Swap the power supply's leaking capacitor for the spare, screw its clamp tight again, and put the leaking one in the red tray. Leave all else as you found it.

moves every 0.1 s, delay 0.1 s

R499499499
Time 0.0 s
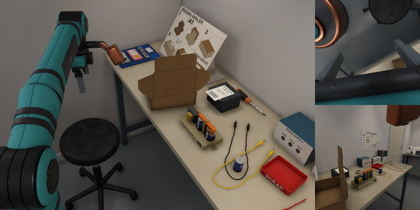C541 R433661469500600500492500600110

R502497496
R508495492500500499500
R519491484500500497500
R531487475501500495500
R544482466501500494500
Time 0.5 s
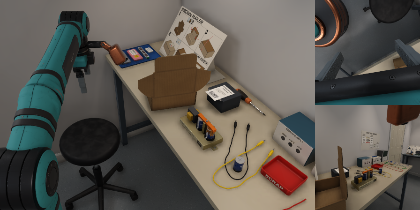C541 R435660467501600500492500600110

R553478458501500493500
R558476454501501492500
R560476453500501491500
R561475453500501491500
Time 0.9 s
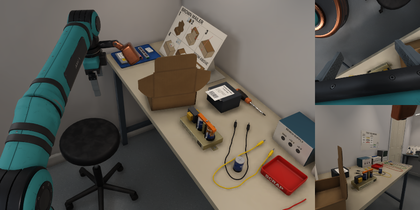C541 R452654455508600501492500600110

R561475453500500491500
R558476455500500491500
R553478458500500491500
R543482466500500493500
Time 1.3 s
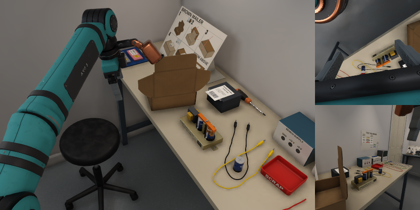C541 R473646440517599502493500600110

R531487475500500495500
R519492485
hold
R502498497500500498500
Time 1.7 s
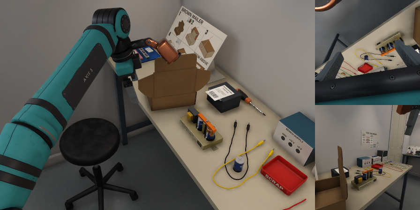C541 R485641430523597502493500600110

hold
hold
hold
hold
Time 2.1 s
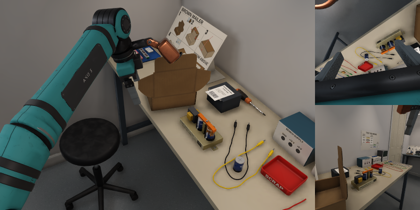C541 R486641430524597502493500600110

hold
R498498499
hold
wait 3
B504503500
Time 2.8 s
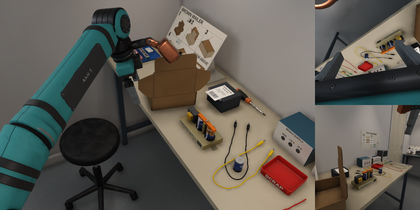C541 R486641430525597502493500600110

B513509500
B526519500
B538528500
B546534500
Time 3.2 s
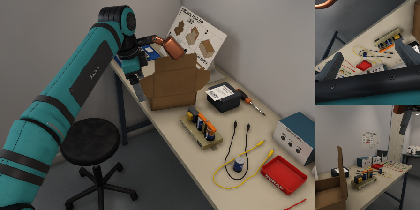C541 R493640436525597502493500600110

R501500501 B550536499
B550536499
B545533500
B536526500
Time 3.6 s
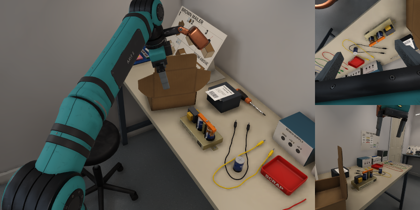C541 R511641451524597502493500600110

B524517500
B511508500
hold
hold
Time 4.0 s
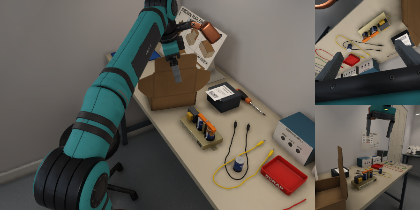C541 R518641458524597502493500600110

hold
hold
hold
hold
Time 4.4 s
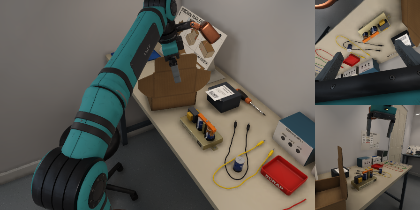C541 R518641457524597502493500600110

R504502503500502500460
R510506508500504500460
R522513517500508501460
R532518525501512501465
R543524533501516501500
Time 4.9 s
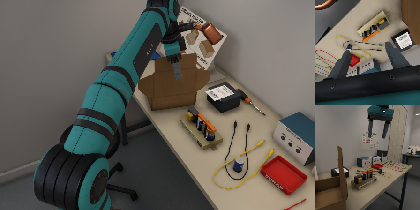C541 R521643460524597501497500600065

R550528539501519501500
R553530542501520501500
R555531542502521501500
R554531542502521501500
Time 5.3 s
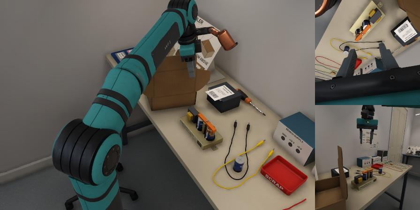C541 R537652472522597497517499599048

R555531541502521501500
R555531542502521501500
R555531542502520500500
R555531542502520500500
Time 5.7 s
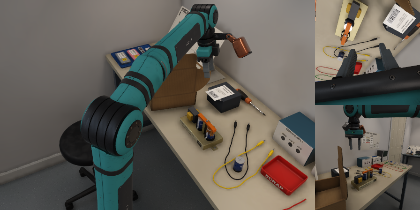C541 R556663487519598494541498591048

R554531542502520500500
R554531542502521501500
R554531542502520500500
R555531542502520500500
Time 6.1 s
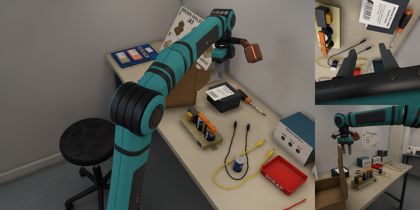C541 R575674502516598491562497579048

R554532542502520500500
R549537542502519500500
R542543541502517500500
R530547536501513499500
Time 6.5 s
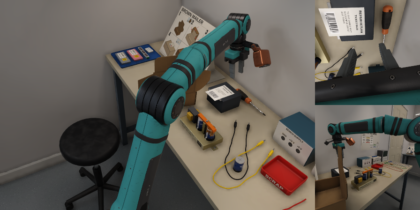C541 R593685516513599490579496562048

R519546530501510499500
R510537521501506499500
R505526514501504500500
R502513507
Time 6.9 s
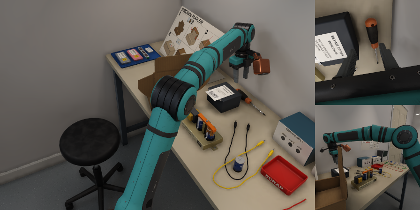C541 R602702528512599489586495550048

hold
R499500500
hold
hold
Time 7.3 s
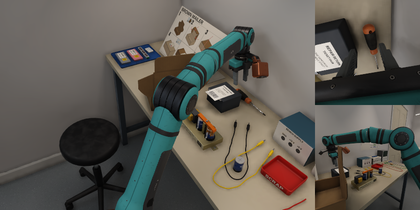C541 R603705530512599489587495549048

hold
hold
hold
R499497499
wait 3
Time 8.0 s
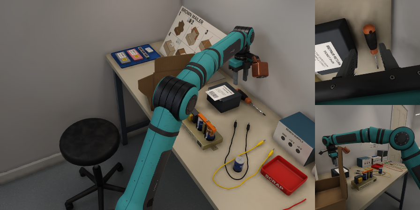C541 R603705530512599489587495549048

hold
R504503499495500499500
R508509498490500498500
R511522499488500498500
R510534499489499498500
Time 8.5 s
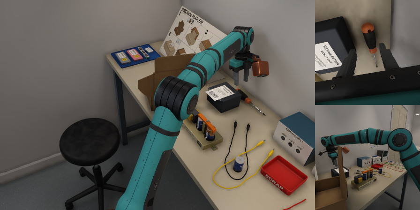C541 R604707530513598483587497549048

R507538499493499499500
R503537498
R500528499
R499519498
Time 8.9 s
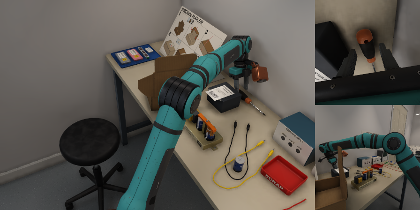C541 R607721530514596475586500550048

R499512499
R499509499
hold
R500502499
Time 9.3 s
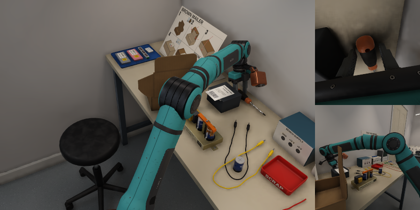C541 R607725530515596475586500550048

hold
R500499499500500500497
R499498499
R499498499500500500497
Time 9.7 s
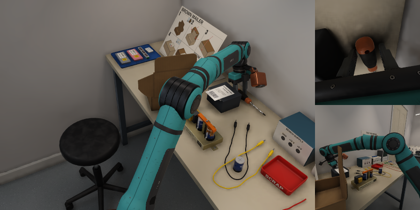C541 R607725530514596475586500550045

R499498499500500500497
hold
R499498500500500499497
hold
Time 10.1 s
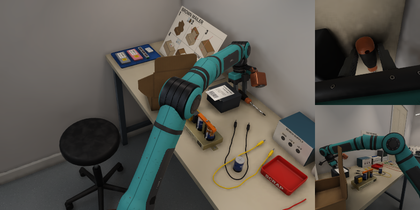C541 R607725530514596475586500550039

R499498499500500500497
hold
R500498499500500500497
R499498499
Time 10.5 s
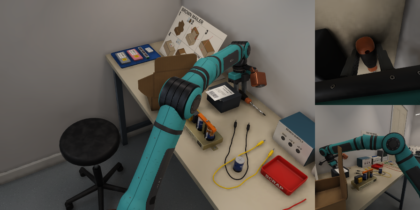C541 R607725530514596475586500550033

R499498499500500500497
hold
hold
hold
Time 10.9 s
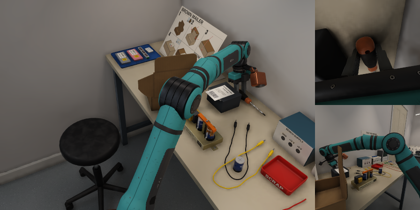C541 R607725530514596475586500550033

hold
R499495499500500499490
R499491499500500499490
R499488499500500500490
R499486499
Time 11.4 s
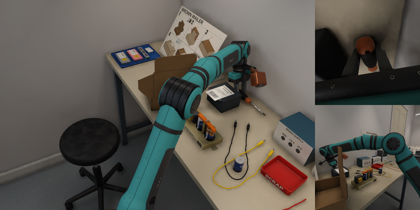C541 R607724530515596475586500550033

R500482499
R499477499
R499469499501501500500
R498462499503501500500
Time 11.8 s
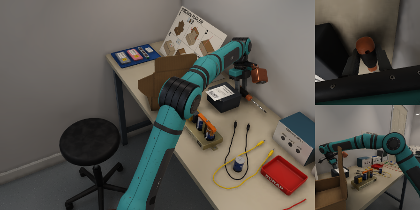C541 R607719530514596475586500550033

R495456497511503503500
R491451495520504507500
R487447492532507511500
R485445489541508513500
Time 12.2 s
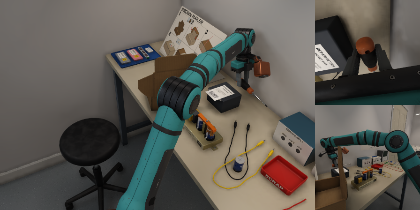C541 R606706529511598484588498548033

R487445484546510514500
R491448478548510515500
R497455470547511516500
R502463462546512516500
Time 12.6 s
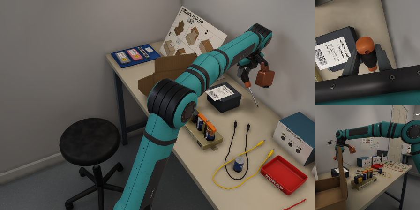C541 R601689525496595532593492536033

R507470455545513516500
R511476450543513515500
R512487455537512512500
R510499464528510509500
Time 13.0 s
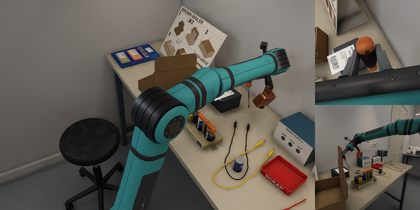C541 R603678512488563577598496519033

R506509479516506505500
R503515489
R501512496
hold
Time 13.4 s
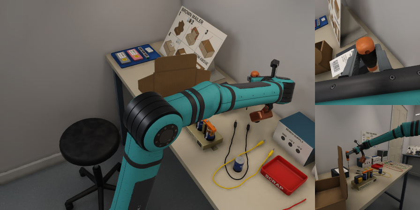C541 R606680502491541591600500510033

hold
hold
R500500484511500501507
R501501470520500502500
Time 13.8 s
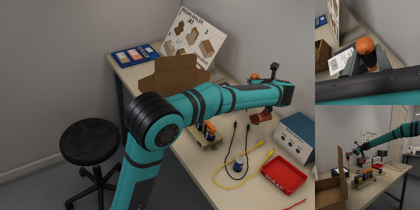C541 R606682502491541591600500510033

R502503469520501502500
R501503481512500501500
R499505495504500500500
R499506499
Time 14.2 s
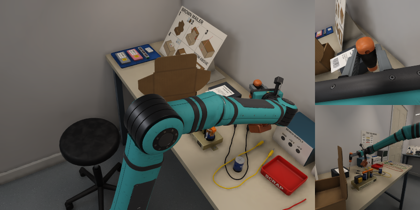C541 R607683494491522597600500509033

R499505499
R499504498499500500500
R499505498492500499500
R500506496484500498500
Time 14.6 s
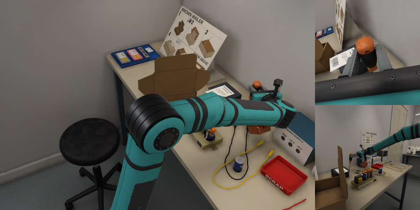C541 R607685494491522597600500510033

R500507496477500498500
R500506496474500497500
R500505497473500497500
R500504498473501497500
